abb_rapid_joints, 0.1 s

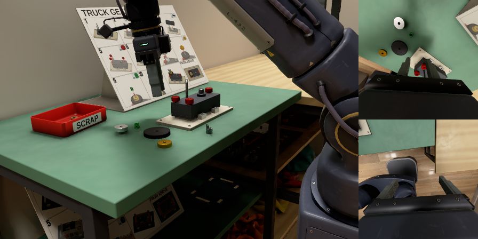R joints -16 -18 -4 108 -21 94 12, 266 -276 218, 0 0 -100, 0 -100 0, 110. L joints 8 40 36 78 -33 82 -113, 505 124 87, -11 -10 -99, 56 -83 2, 41. Torso joints 396. Camera -22 703 263, 60 -74 -31, -78 -62 -3
T_ROB_R: MoveAbsJ [-16.0,-17.9,-4.0,108.1,-20.8,94.0,11.6], vmax, fine, tool0;
T_ROB_R: g_MoveTo 110.0;
T_ROB_L: MoveAbsJ [8.1,39.6,35.5,78.3,-32.6,82.0,-113.1], vmax, fine, tool0;
T_ROB_L: g_MoveTo 41.1;
Set_torso [396.5];

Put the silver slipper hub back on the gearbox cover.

T_ROB_L: MoveAbsJ [7.9,37.4,29.0,78.4,-32.6,79.3,-94.9], vmax, fine, tool0;
